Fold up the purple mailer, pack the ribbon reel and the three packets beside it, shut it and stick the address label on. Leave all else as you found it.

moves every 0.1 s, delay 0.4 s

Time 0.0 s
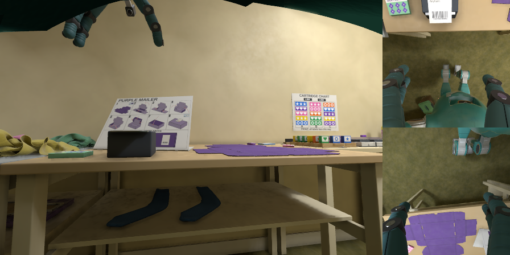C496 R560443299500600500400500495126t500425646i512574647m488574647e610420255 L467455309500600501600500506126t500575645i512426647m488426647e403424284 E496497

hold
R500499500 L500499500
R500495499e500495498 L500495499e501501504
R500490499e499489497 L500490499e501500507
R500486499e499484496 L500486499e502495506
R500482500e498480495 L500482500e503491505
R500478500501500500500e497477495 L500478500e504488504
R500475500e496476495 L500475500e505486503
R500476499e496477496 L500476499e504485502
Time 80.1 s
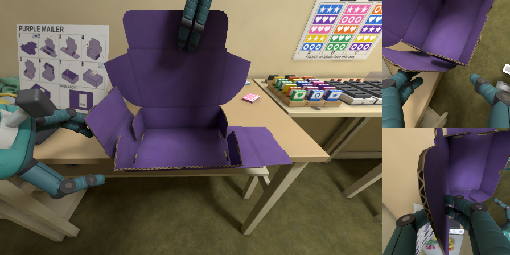C538 R499511337469595507500507400000t500489643i512502644m488502644e570481287 L457546292532578554539542418085t500551645i512448646m488450647e368495234 E500538

R500506500 L506503506500499507500e539536492
L509502516497503508500e523512523
Ri500483491 L510499525494508507500
L509498528491513506500i500501501
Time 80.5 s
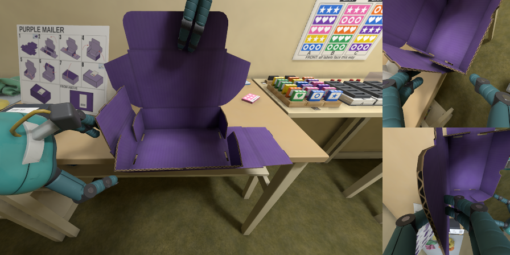C538 R499511337469595507501508400000t500489643i512502644m488502644e570481286 L461547293523575562542551424084t500551645i512449646m488450647e383523223 E500538

L509497523492516507500
R500507499 L509499516495518507500
L510502511494519507500
R499506500 L509504508490517507500i500500501
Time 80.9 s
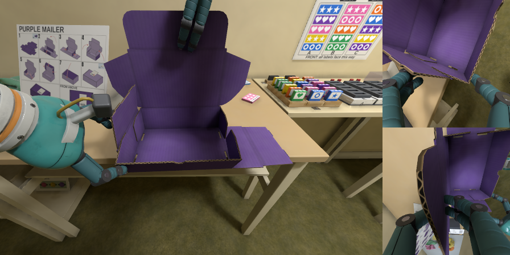C538 R499511337469595507501508400000t500489643i512502644m488502644e569481287 L464546299517578560533552422083t500551645i512451646m488450647e395531229 E500538

L507508507485511507500t500495501i500501500
L504510505482506507500i500501500
L502510497484507508500t500494501
L502510490487510508500i500499500
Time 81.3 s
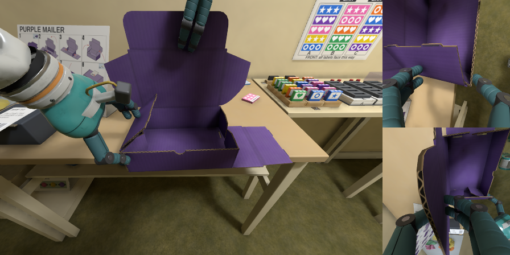C538 R499511337469595507500508400000t500489643i512502644m488502644e570481287 L468546306521586547506547412087t500554645i512451647m488450647e395524244 E500538

L502510491491508505500i500501500
R500507500 L501509494t500501500m500507502
Lm500510502
R500506500 Lt500502499m500512502
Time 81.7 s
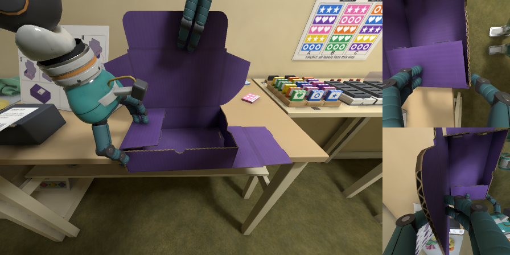C538 R499511337469595507501508400000t500489643i512502644m488502644e569481287 L469548307515596525489527404085t500551646i512450647m488448646e401519255 E500538

R500506499 L501507498495502501500t500498500i500505500m500511502e501497504
R500506495 L502502498486506504500t500491500i500512500m500517502e504480523
R500507491 L503496498477511508500t500491500i500512500m500516501e509463539
R500507490 L500495500476516510500i500512500e512455541
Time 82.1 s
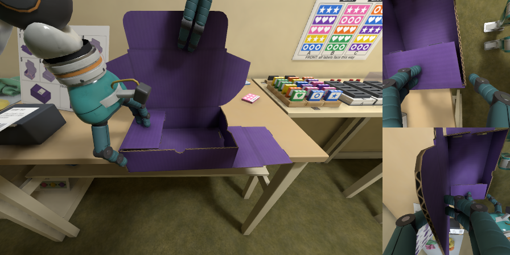C538 R499511337469595507501508400000t500489643i512502644m488502644e569481287 L470549305512597520482522404088t500550646i512448647m488441645e402518258 E500538

R500507490 L496496503479520509500i500512500m500515501e512454535
R500506493 L495499504486524507500t500498500i500512500m500514501e510458527
L495502505492527506500t500497500i500505500m500514501e508464520
Rm500479487 L495504506495529504500t500491500i500505500m500513501e508477513
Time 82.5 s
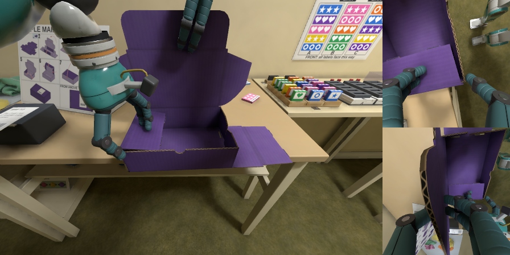C538 R499511335469595507501508400000t500489643i512502644m488503644e571482287 L470547304506600505473506404075t500544646i512457647m488445646e404510267 E500538

L495504506497529502500t500489500m500512501e507488507
L497505506498529501500t500497499m500502500
L497505507498530500500t500488497i500511498m500510499
L497506508499530498500t500477493i500519495m500517496
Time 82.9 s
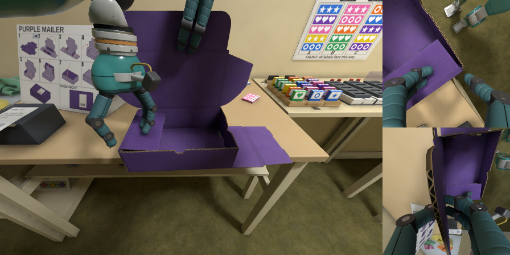C538 R499511332469595507501508400000t500489643i512502644m488503644e572483286 L469545307489599487438483423058t500540646i512469647m488460646e408491279 E500538

L497506509500529496500t500471490i500523493m500520495
L498507509500529495500t500506502i500493501m500496502
L498507508500527494500i500485504m500486505
L498506505500516496500i500481505m500480507
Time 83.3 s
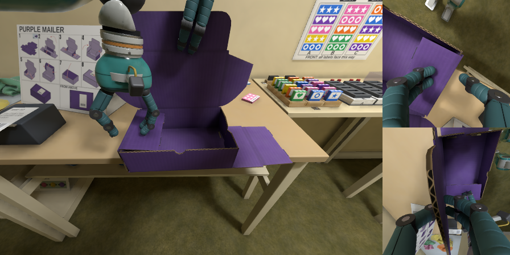C538 R499511332469595507501508400000t500489643i512502644m488503644e572483286 L468546310483598492411482458037t500528644i512476646m488472645e410486282 E500538

Li500486503m500484504
Lt500502501i500491502m500488503
Li500493501
hold
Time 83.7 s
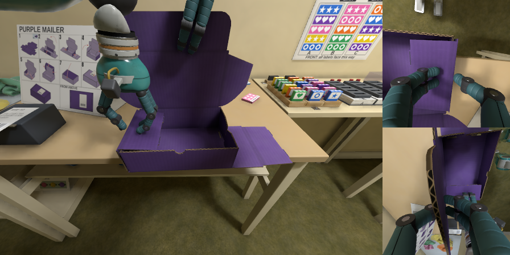C538 R499511332469595507501508400000t500489643i512502644m488503644e572483286 L468547314488599499401488493024t500521643i512481644m488480644e408485281 E500538

Li500501500
L499506499499500500500t500496500i500505499m500501500
L499512500500500497500i500506499m500505500
L499518501500499494500t500496500i500506499m500506499
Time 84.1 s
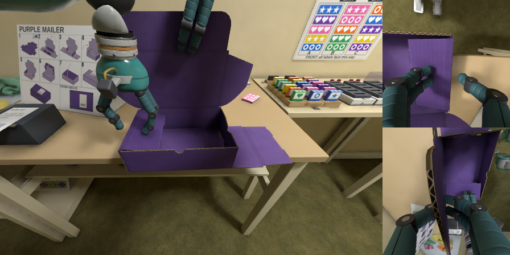C538 R499511332469595507501508400000t500489643i512502644m488503644e572483286 L467547314490599500401490498044t500529645i512467647m488470647e407485281 E500538

L499520501500499494500i500505500m500505500
L498521501499499495500i500501500m500501500
L498521500499499497500t500495498i500503499m500503499
L498521499m500504499
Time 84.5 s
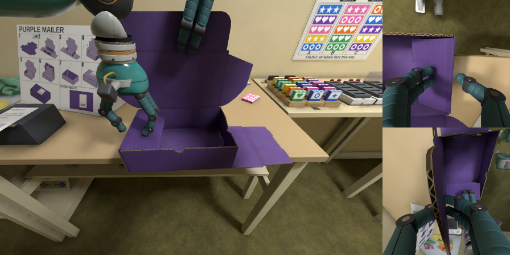C538 R499511332469595507501508400000t500489643i512502644m488503644e572483286 L468549315493600500400493498037t500526645i512471647m488472647e406486280 E500538

L498520499t500495498i500503499m500505499
L498519499t500496500i500503500
L499513499t500496500i500503500
Lt500496500i500503500m500504500
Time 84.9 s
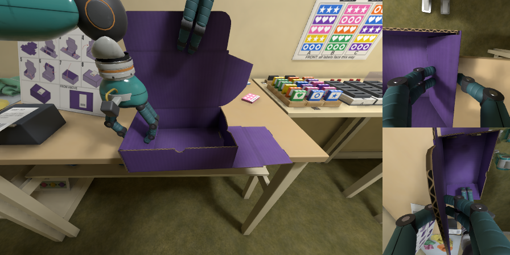C538 R499511332469595507501508400000t500489643i512502644m488503644e572483286 L468556315500600500400500497033t500524645i512474646m488474646e404491277 E500538

Lt500494499i500504500m500505500
Lt500494498
Lt500493498i500505499m500506499
Lt500491497i500506498m500507498
